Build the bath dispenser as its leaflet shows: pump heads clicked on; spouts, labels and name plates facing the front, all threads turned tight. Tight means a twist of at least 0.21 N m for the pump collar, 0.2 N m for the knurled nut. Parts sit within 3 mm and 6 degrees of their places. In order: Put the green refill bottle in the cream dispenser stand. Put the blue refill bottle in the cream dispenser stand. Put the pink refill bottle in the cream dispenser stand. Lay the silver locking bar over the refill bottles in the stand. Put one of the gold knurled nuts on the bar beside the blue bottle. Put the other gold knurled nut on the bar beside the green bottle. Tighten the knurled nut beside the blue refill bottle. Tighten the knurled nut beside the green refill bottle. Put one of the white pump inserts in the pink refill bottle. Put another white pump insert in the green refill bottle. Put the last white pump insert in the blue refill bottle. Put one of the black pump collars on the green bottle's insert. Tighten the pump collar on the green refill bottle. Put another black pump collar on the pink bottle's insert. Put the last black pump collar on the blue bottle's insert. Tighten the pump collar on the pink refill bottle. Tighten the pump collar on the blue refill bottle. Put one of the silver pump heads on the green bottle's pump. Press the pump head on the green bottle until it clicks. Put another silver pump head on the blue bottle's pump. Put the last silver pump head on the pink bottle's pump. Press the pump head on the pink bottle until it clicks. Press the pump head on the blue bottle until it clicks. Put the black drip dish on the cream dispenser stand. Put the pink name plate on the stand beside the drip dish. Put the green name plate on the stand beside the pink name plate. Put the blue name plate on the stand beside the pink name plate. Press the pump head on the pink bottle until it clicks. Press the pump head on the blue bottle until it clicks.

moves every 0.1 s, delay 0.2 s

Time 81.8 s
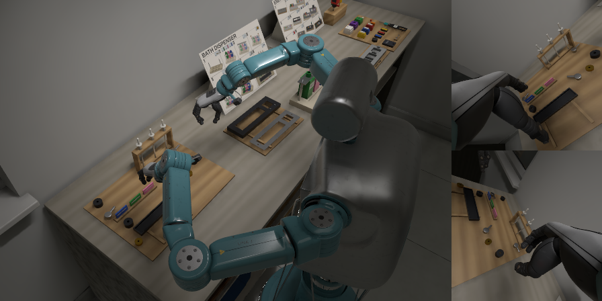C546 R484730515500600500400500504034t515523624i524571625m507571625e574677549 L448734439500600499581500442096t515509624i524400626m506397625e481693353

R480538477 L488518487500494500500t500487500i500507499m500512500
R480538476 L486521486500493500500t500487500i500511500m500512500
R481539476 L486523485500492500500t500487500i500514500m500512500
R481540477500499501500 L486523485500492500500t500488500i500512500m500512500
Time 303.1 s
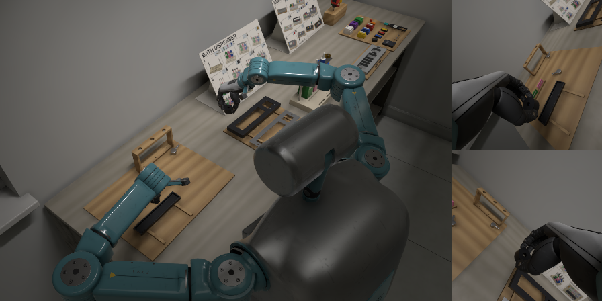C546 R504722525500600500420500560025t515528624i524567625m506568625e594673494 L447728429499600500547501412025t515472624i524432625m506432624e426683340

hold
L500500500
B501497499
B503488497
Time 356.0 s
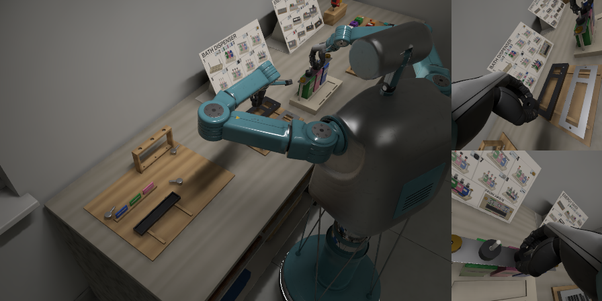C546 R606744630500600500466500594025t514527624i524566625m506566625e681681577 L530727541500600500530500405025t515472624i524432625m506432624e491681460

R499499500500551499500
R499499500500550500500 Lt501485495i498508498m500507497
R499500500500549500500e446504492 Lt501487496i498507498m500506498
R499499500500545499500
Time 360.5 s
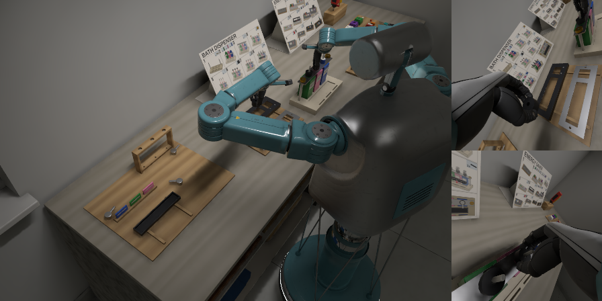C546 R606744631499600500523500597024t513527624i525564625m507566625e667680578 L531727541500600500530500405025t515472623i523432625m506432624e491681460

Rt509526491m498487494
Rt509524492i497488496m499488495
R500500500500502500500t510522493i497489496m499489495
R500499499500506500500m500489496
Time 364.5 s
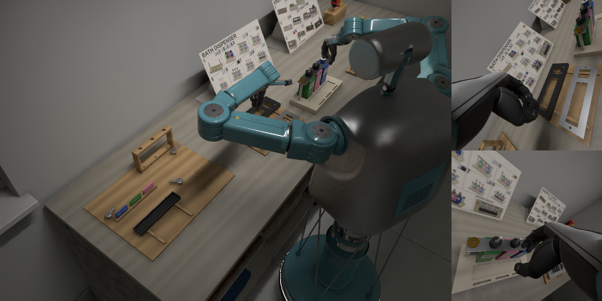C546 R613725611500600501476499597035t515522624i524572625m507572625e690672574 L530727541500600500530500405025t515472623i523432625m506432624e491681460

R509507479499483500500
R506505486499489500500
R502502494
hold
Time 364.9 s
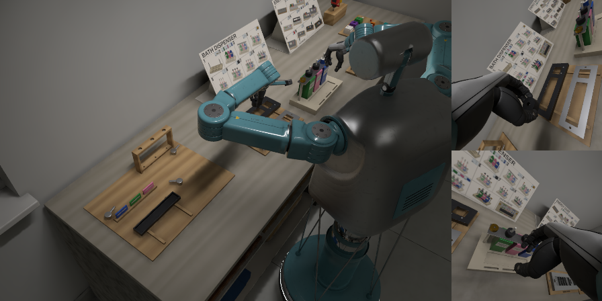C546 R617728602500600500453500588035t515522624i524572625m507572625e700675571 L530727541500600500530500405025t515472623i523432625m506432624e491681460

R500500500500500500500
hold
hold
B502496493
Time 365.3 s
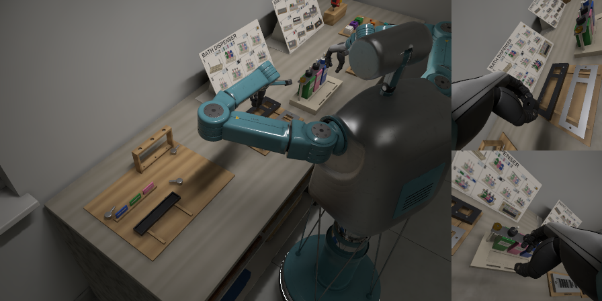C546 R617728601500600500452500588035t515522624i524572625m507572625e702675570 L530727541500600500530500405025t515472623i523432625m506432624e491681460

B506489478
B510481461
B513474447
B515470439
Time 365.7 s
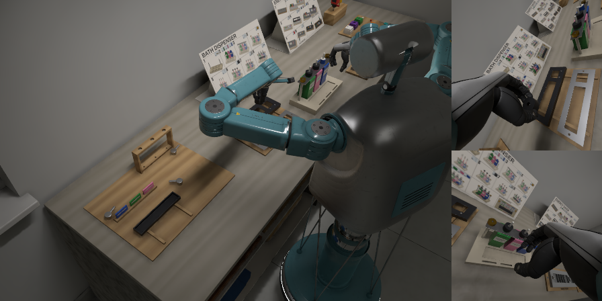C546 R625727604500600500456500590035t515522624i524572625m507572625e706675570 L535727548500600500526500403025t515472623i523432625m506432624e492681466

B516470438
B515472442
B512476451
B508483466
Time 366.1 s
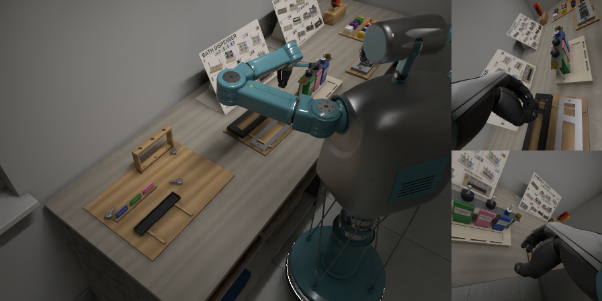C546 R661728614500600500473500596035t515522624i524572625m507572625e733675565 L562727576500600500508500400025t515472623i523432625m506432624e504681501

R499499499 B504492483
B503497490
B508495481
B516488464
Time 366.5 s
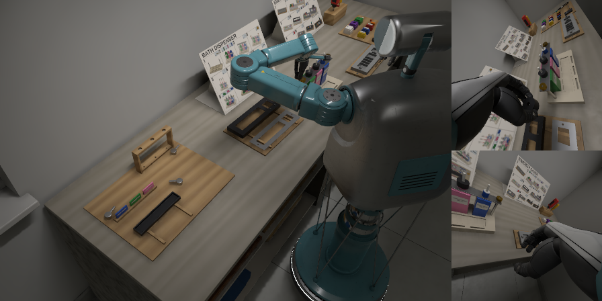C546 R679728616500600500482500598035t515522624i524572625m507572625e749675560 L578727587500600500499500400025t515472623i523432625m506432624e515681522

B523482449
B526479439
B527478437
B525479441
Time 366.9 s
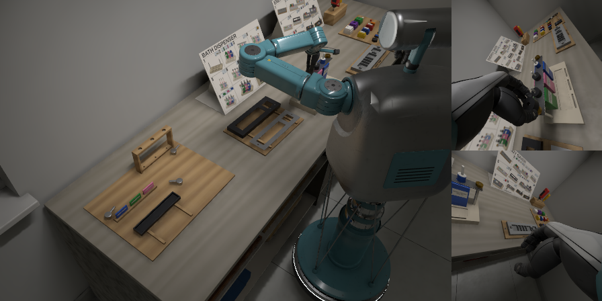C546 R700728619500600500494500600035t515522624i524572625m507572625e760675555 L596727602500600500487500401025t515472623i523432625m506432624e523681541

B521483450
B515488464
Lt500485496 B508494481
hold
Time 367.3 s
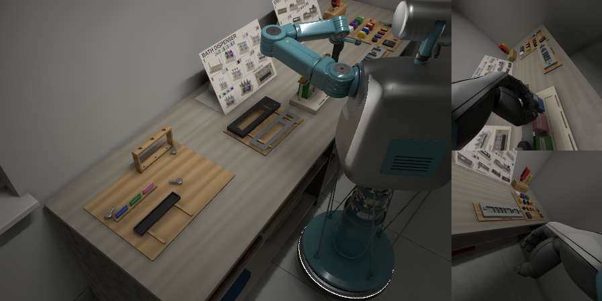C546 R730728619500600500511500599035t515522624i524572625m507572625e780675545 L625727620500600500470500405025t515472623i523432625m506432624e544681573

hold
hold
hold
hold
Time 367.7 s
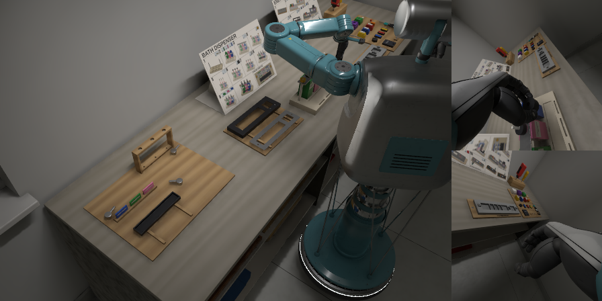C546 R733728618500600500513500599035t515522624i524572625m507572625e783675543 L627727621500600500468500405025t514472623i523432625m506432624e548681579

hold
L499500501500499500500
L498500505500492500500
L496499510500485500500
L495499512500482500500
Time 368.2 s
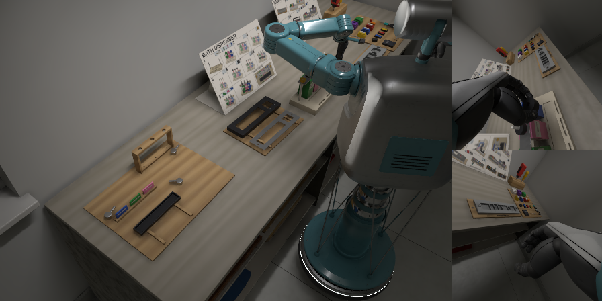C546 R733728618500600500513500599035t515522624i524572625m507572625e783675543 L627727621500600500469500405025t514472623i523432625m506432624e548681579

L494499513501481500500
L494500512501481500500
L495500512500481500500
L495500513500481500500
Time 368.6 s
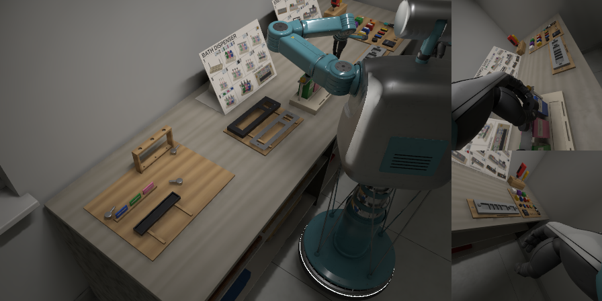C546 R733728618500600500513500599035t515522624i524572625m507572625e783675543 L625727626500600500493500400025t514472623i523432625m506432624e552681582

L495500513501481500500e514497509
L494501512501481500500e513496508
L494501512500481500500
L495501512500481500500
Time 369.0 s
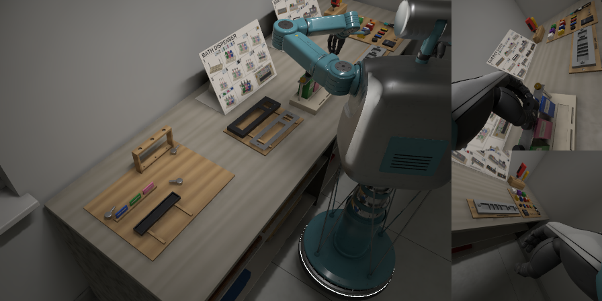C546 R733728618500600500513500599035t515522624i524572625m507572625e783675543 L623727632501600501521501402025t514472623i523432625m506432624e557681586

L495501512501481500500
L495502512501481500500t502485496
L495503512500481500500
L495504512500481500500e516497507
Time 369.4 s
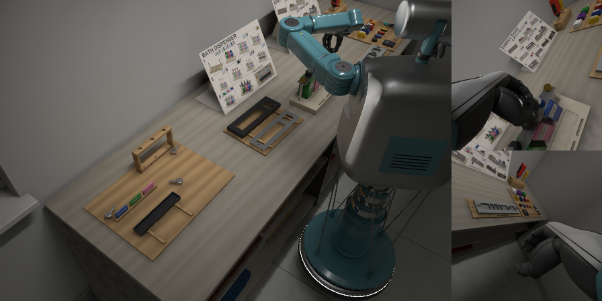C546 R733728618500600500513500599035t515522624i524572625m507572625e783675543 L621727637500600501548501412025t514472623i523432625m506432624e563680589

L495505512501481501500e516491506
L495506511501481501500e518487506
L496508509500482500500e516492505
L498513506500486500500t502484496i499509498e514502505
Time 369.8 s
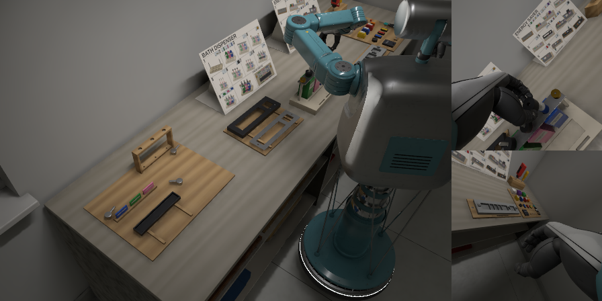C546 R733728618500600500513500599035t515522624i524572625m507572625e783675543 L618729642500600502571501429025t515472624i523432625m506432624e570679592

L499517502501490500500t502483495m500508497e509509504
L499513500e504506502
L500506500
L501501500500500500500
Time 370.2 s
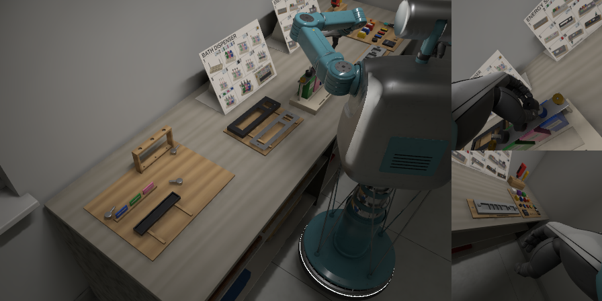C546 R733728618500600500513500599035t515522624i524572625m507572625e783675543 L617734645499600502584502446025t515472624i523432625m506432624e576679594

hold
L500500500
hold
hold
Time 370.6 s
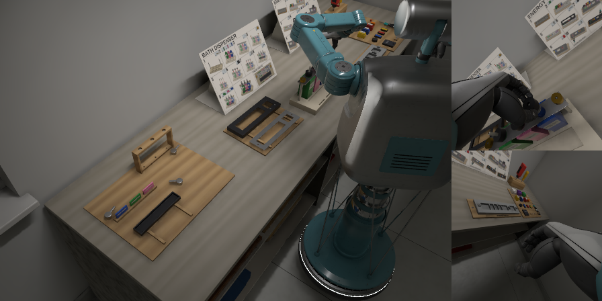C546 R733728618500600500513500599035t515522624i524572625m507572625e783675543 L617736645499600502585502448025t515472624i524432625m506432624e577680594

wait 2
L499501499
L499503499
L500505500
L501506500
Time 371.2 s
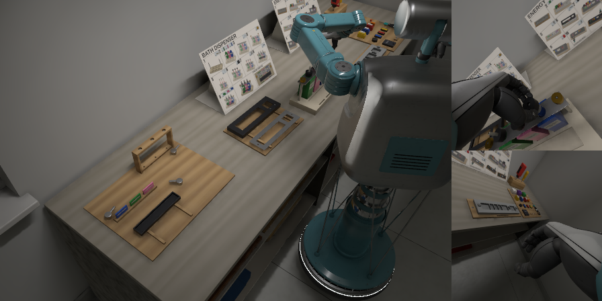C546 R733728618500600500513500599035t515522624i524572625m507572625e783675543 L617736644499600502585502448025t515472624i524432625m506432624e576680594

L500506500
L500506500
L500506500
L500506500
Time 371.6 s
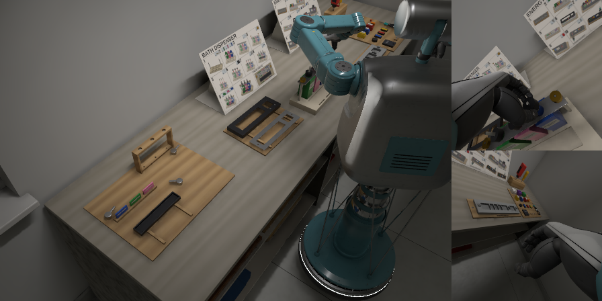C546 R733728618500600500513500599035t515522624i524572625m507572625e783675543 L617738645499600502585502447025t515472624i524432625m506432624e576681594

L500506499
L500505499
L500506500t501481494i499511497m500509497
hold
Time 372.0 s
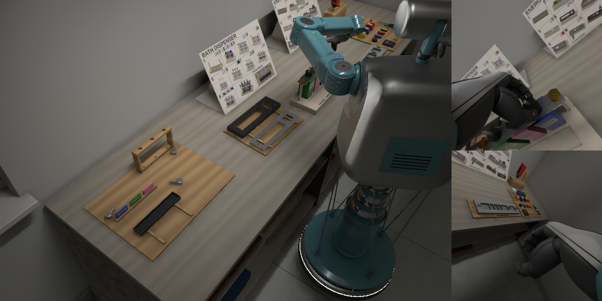C546 R733728618500600500513500599035t515522624i524572625m507572625e783675543 L617741644499600502585502447025t515472624i524432625m506432624e576682594

L500502500
hold
hold
L499501500499519499500
L499501500499539499500
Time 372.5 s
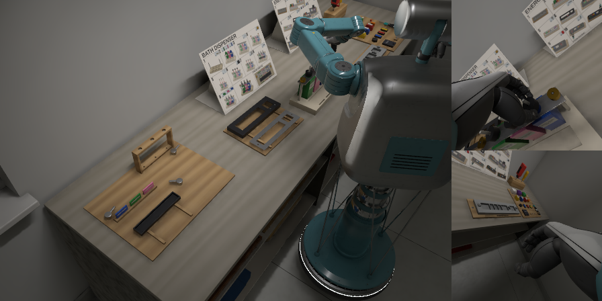C546 R733728618500600500513500599035t515522624i524572625m507572625e783675543 L617742644499600503585502448025t515472624i524432625m507432624e577683594

L498501500500547500500e461493483
L499501500500548500500
L500501501500548500500
L499501501500548500500
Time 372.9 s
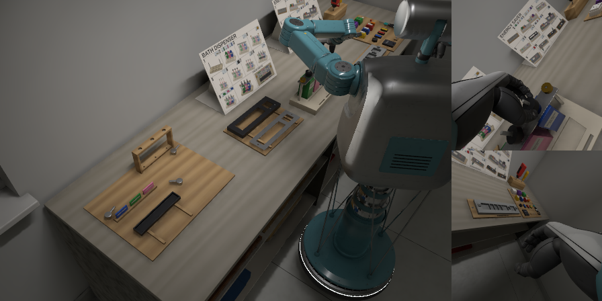C546 R733728618500600500513500599035t515522624i524572625m507572625e783675543 L617742644501600502547501412025t515472624i524433625m507432624e566681590

L499501500500548499500e471500479
L500501500499548499500
L500501500500545500500e486498488
L500501501500541500500
